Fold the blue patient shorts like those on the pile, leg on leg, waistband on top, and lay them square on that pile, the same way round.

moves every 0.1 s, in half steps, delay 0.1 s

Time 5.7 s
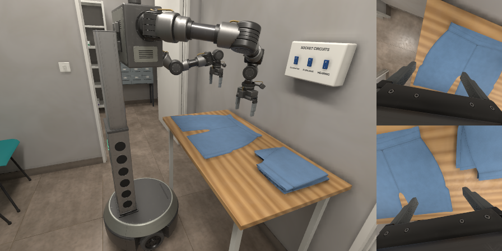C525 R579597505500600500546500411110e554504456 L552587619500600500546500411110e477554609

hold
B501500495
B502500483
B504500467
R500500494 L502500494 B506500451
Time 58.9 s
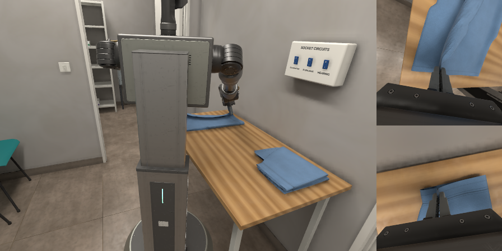C525 R589645618534594496537483409004e562579544 L478642605537590476535463414004e436552563

R497518508497500497500 L495536515500498500500
R498516506497500497500 L496534511
R497514503 L498530506
R497508501498498499500 L499518502
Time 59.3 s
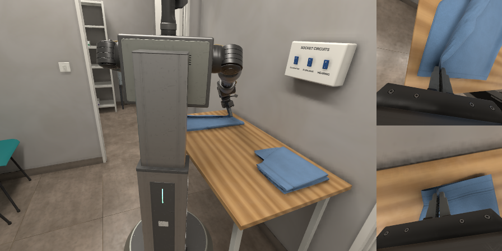C525 R588648619536593494536480409004e558571550 L478648607537590476535463414004e441560559

hold
L500502500500500500500
hold
R500502500
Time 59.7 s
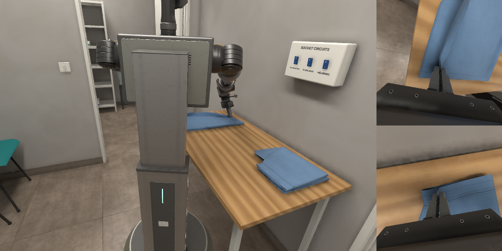C525 R588649619536593494537480409004e558570551 L478649607538590476535463414004e441560558

hold
hold
hold
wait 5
R499500502504500501513 L499502504506500502514e493486508
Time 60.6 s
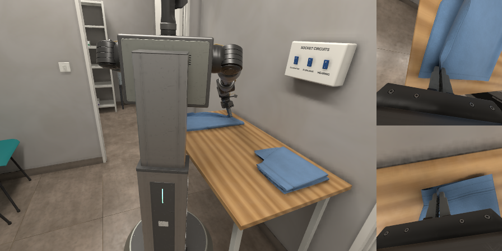C525 R588649619536593494537480409004e558570551 L478649607538590476535463414004e441561558

R499500504508500503531 L496502505513500505531
R499500504509500503500 L496500505515500505500
R498496506509500503529 L497496503514500507540
R498496506509500503500 L497494503514500507528
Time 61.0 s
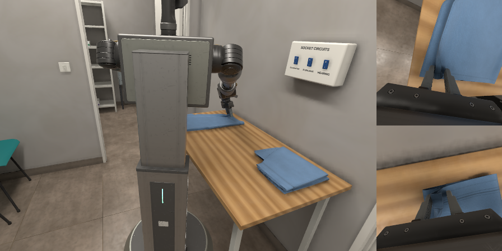C525 R588648620534594500537486408049e560578546 L477649608534593486536473411039e436556562

R498496506509500503521 L496494505514500507531
R496496505509500503500 L498496506514502507500
R498494506511500506507 L498492506514502507507
R498484506509500505500 L497482508515500505500
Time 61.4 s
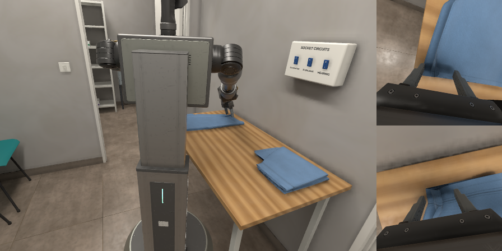C525 R587647622530595507538495408073e562583542 L477648609529596497537486408074e427553564

R496472507509500503503 L496472511513500505503e465486509
R491466508509500503500 L493468514511500504500
R492466510508500503504 L494468513511500504503
R492466510508500503500 L495468513511500504500
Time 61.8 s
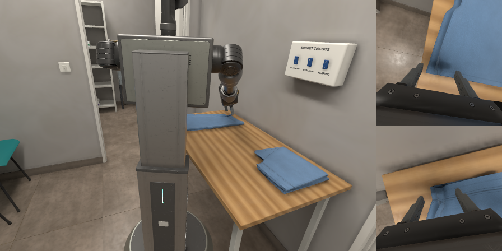C525 R586641623528595513538501407080e563586539 L476642612526596505537495407080e420549566

R493466508508500503500 L496466511509500505500
R491460497506500502500 L499460502505500504500
R489452488 L505450491
R489450483 L507446486
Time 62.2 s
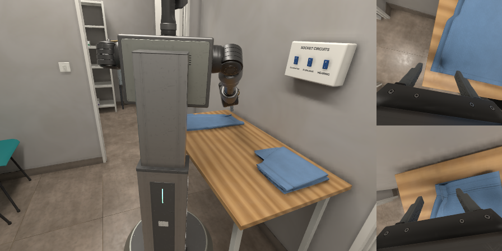C525 R584632623527595517538506408080e564588537 L476633613524597510537500407080e416543568

R489450483 L509446486
R489450482 L509446486
R489454483 L506452487500500500500
R492472491 L504470493
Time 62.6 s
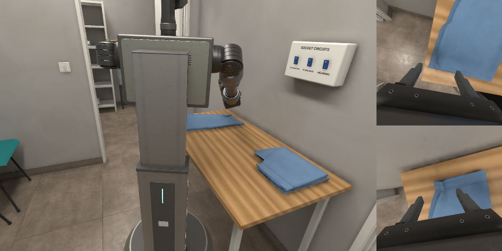C525 R581620619527595517538506408080e567589535 L477621609524597510537500407080e413537569

L501490496
R500500500
hold
R503502499499500502488 L500502500500500500489
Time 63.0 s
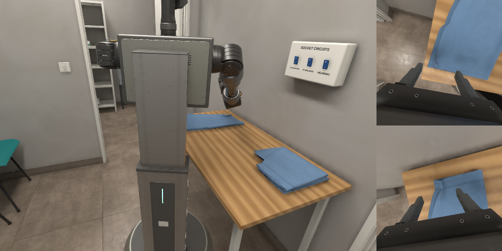C525 R581620619527595517538505408080e567589535 L477620609524597510537500407080e413536569

R508514496 L501516496
R510530495497500503477 L503530492499500502480
R513540494 L504538489
R515540494497500503489 L503540491499500502489
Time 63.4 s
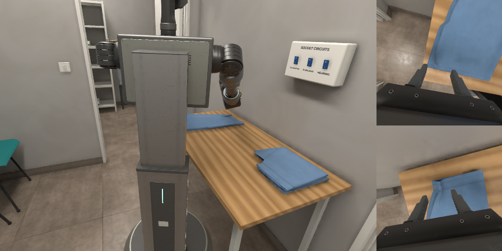C525 R584627618525596515538504407051e566590535 L478627608523597509537500407051e414539568

R513540492497500503500 L501540490501500503500e508518496
R513536494497500503488 L501536490501500503488
R513536494497500503500 L502536488499500502500
R515538494496500505489 L503538491499500502489
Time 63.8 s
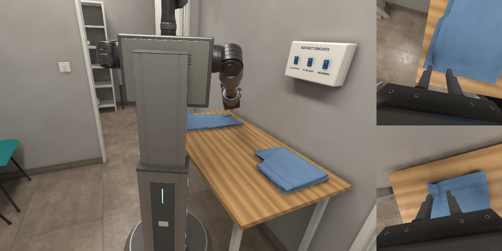C525 R586634617523597512537503407034e565591534 L478634606521597509537501407034e416544568

R515538493 L503538491
R515538493499500504489 L501540490501500503489
R513538492497500503500 L501538490501500504500
R511536493497500503500 L501536490
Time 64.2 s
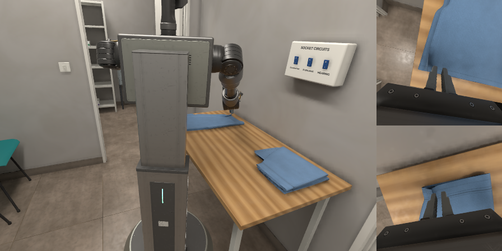C525 R590642615520598510537502407012e565591534 L479642604519598510537502407012e419549566

R508528496 L502528494
R503522499 L501524498
R500518500 L500520500
R500518500 L500518500
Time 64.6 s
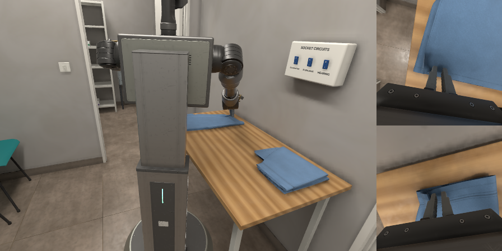C525 R591648615519598510537502407012e564591534 L479648603519598510537502407012e421553565

R500518500 L500518500
R500518500500500500508 L501518498500500500508
R499510504 L497510503
R496506507500500500517 L496504507500500500516
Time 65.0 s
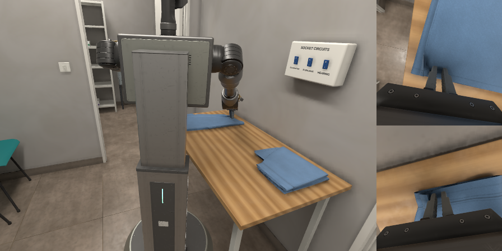C525 R590650615519598510537502407020e564590535 L479651603519598510537502407026e422555564

R495506509 L497504509
R497506508497500501510 L497504509499500502508
R497506509 L496504511
R497506509500500500509 L497504509500500500509
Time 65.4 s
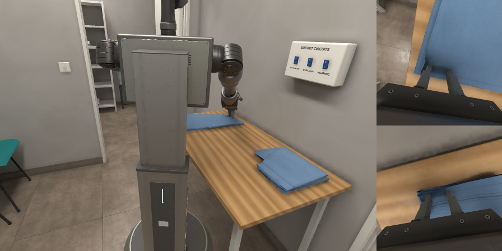C525 R590651617518598509537501407036e563588537 L479651605519598509537502407037e424555564

R497506509 L494504511
R497506509500500500508 L494504511500500500508
R496506511 L494504513
R497506509500500500509 L496504511500500500508
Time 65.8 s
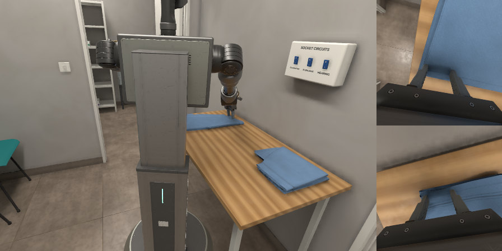C525 R589650619519598509537502407053e563586539 L478651607519598509537502407053e424555564

R497506509 L496504511
R497506508500500500508 L496504511500500500509
R495506509 L495504513
R497506509500500500509 L497504509502500501508
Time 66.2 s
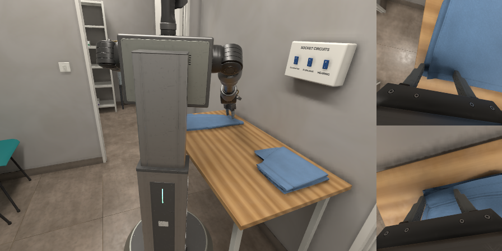C525 R588650621519598509537502407076e562583541 L477651609519598509537501407077e425555564

R496506511 L496502511
R497506509 L497504509
L497504508
hold
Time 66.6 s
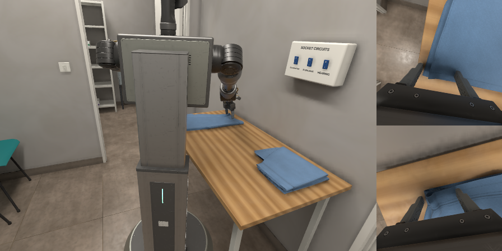C525 R588651622519598509537501407079e561580544 L476651610519598509537501407078e426555564

hold
R497490501 L498488506
R497474501 L498472506
R499464502 L499462504
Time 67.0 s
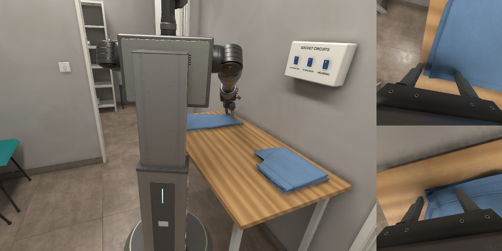C525 R587648622519598509537501407078e562582542 L476648611519598510537502407078e424553565

R500458500 L501460498e489468513
R501458498 L498458499
R501464498 L499462497
R500478500500498500500 L498478495
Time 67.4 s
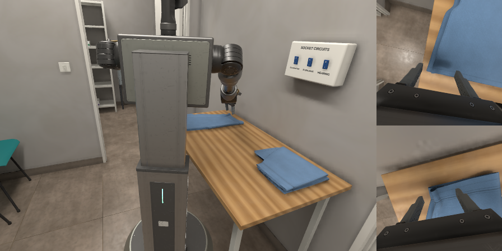C525 R587639622519598510537502407078e563583541 L476639610519598510537502407078e421546567

R497492497500496500500 L494492492499502502500
R494496492500494500500 L488496485499504502500
R493494489501492498497 L482494477501506503497
R490492486503488497500 L477492469501508503500
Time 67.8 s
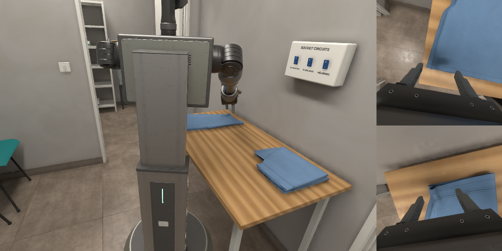C525 R586638621519598511542502409075e563586539 L473638607518598510534503406078e416545567

R488492481503484497500 L471490462503510503500
R484490480503482497500 L466490457502512505500
R482488477503482497496 L464488452502514505496
R483488475503480497500 L461488447502514505500
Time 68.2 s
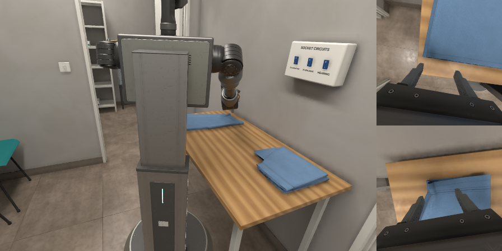C525 R583636617520597516553503415071e563593532 L467636599516598511526506404071e406543567

R481486475503478497500 L458486443502514505500
R479486474503476497500 L457486441502516505500
R478486471503474497496 L454486438502516505496e451480494
R477486469504474495500 L452486435502516507500
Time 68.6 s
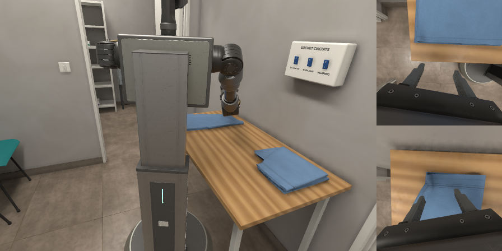C525 R579633611519596522567504426067e563600524 L458633586513598512515510402067e394540566

R477484469504474495497 L451484434504518508500
R477484469504474495500 L451484434504518508500
R476484471503474497500 L452484435502516505495
R478486471503474497500 L452484437502516505500
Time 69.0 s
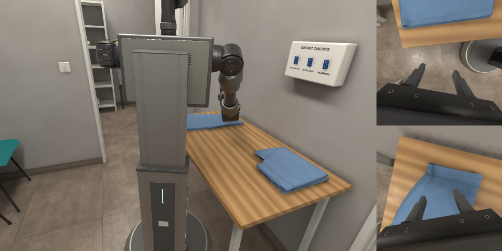C525 R574629604517594528580503441064e562605516 L447629572510599513502513401062e384537564

R478486471504476495496 L452486437504518508500
R478486471504476495500 L455486440504516508500
R479486474503476497500 L458486443502516507496e481486494
R481488475503478497500 L461486447502514505500e483484494
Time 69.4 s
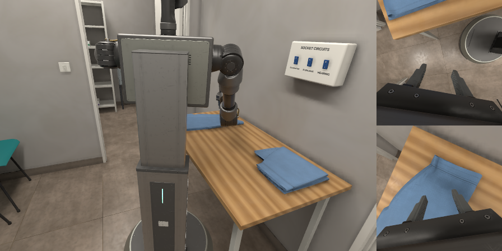C525 R569626598514593534590502457060e558609510 L437626559507599515489516402058e378534562

R482490477503482497497 L462488451502514505500e485488495
R484490480503484497500 L466490457501512504500e492480497
R486490480501484498500 L469492460501510504500e502474501
R488492485501486498500 L477492467501508503500e502480501
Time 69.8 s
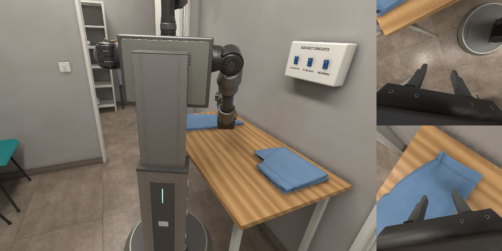C525 R565623593511592538595501470057e555612506 L429623548505599516479517404058e376530561

R489494488503490499500 L482494473501506503497
R492496491501494498500 L485496482501504503497
R496496494501496498500 L491498489499504502500
R499500497500498500500
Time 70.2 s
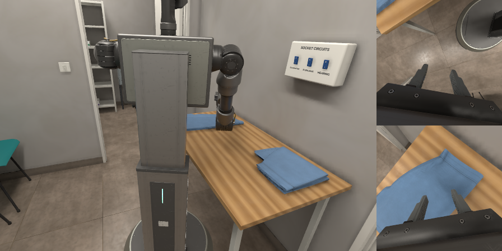C525 R564623591511591539597500475057e553613504 L427623544505599517475517405055e376529561

hold
L500498500
hold
hold
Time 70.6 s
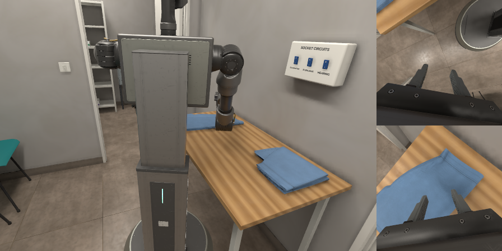C525 R564623592510591539597500475057e552613504 L427622544505599516475517405055e376529561

hold
B499500504
B495500516
B490500533
R494496498 L496500494 B485499548
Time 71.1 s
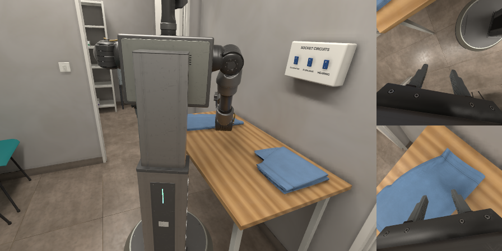C525 R560623593509592539597500478057e550613505 L424623542504599516478517404055e371529554

B481499560
R494496498 B479499566
R500498500500498500500 B478499568
B479499566
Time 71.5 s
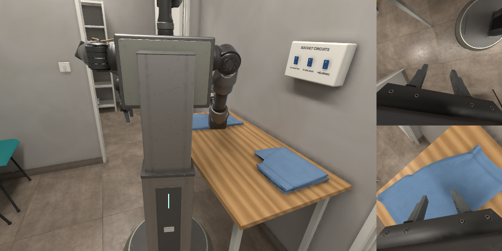C525 R533622597502591541600500496057e539613509 L409623522501599517496517402055e354529523

R502502501 B481499559
B485499547
B490500532
R504502501 B496500515
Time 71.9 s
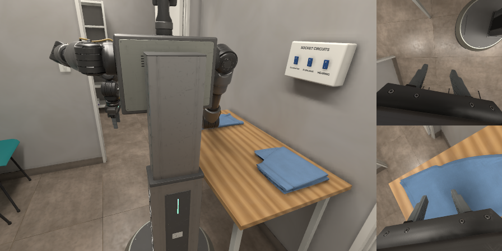C525 R508622596494591540599500514057e530613511 L399623500498598517513517402055e345529498

R508504503500502500500 L504500508 B503500504
B513500502
B524500505
L497502503500500500500 B534500509
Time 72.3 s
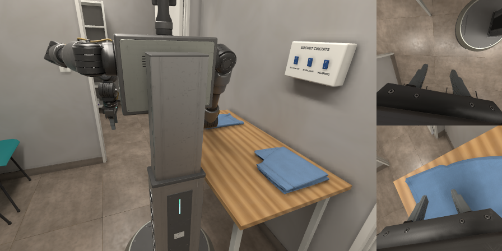C525 R505622601494591541599500514057e528613516 L397622504498598517514517403055e343529501

R494502506 B543500512
B552501514
B558501516
B563501516
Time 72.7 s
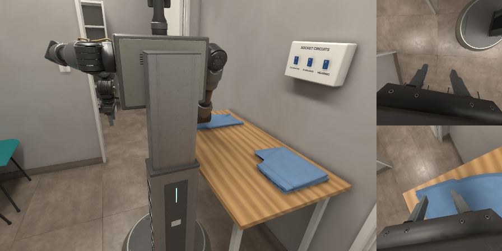C525 R492622619493591540598500518057e517613538 L388622519497598517518518403055e333529515

L497502501 B566501516
B566501517
B567501518
B564501517
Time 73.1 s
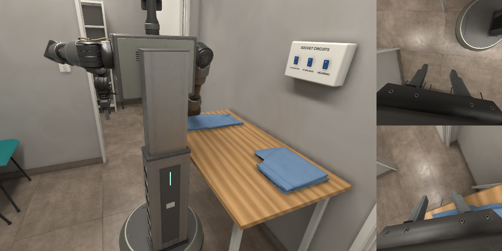C525 R470623650491591539597500523057e501613567 L371623544496598517523517404055e318529534

B559501515
B554501514
B547501512
R501498496 B538500509
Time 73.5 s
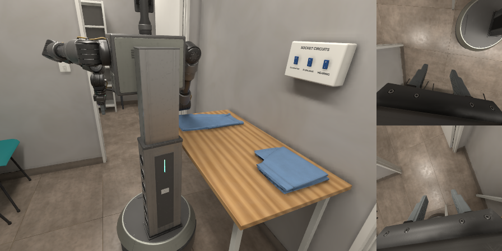C525 R453623670489591539596500527057e487613590 L359623559496599517527517405055e306529549

B528500506
B517500505
B507500503
B501500497
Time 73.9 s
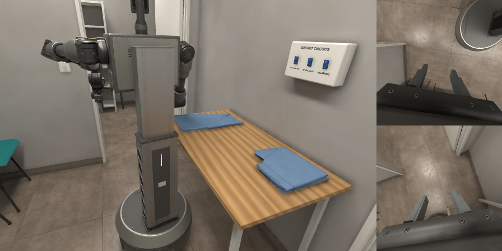C525 R445623679488592539596500529057e482613598 L353623567495599516529517406055e301529555

B499500490
B500500482
B500500475
R503502503 L501500504 B500500468
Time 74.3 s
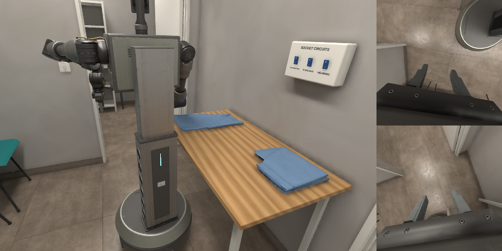C525 R452622678490591539597500525057e486613596 L355623570496598517525518405055e303529561

B500500461
B500500455
B500500449
L502500501 B500500443
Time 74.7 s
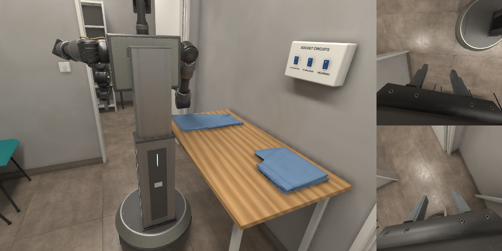C525 R472622676495591540599500513057e496613590 L362623581498598517514517402055e310529580

B500500438
R502500501 B500500434
B500500430
B500500425
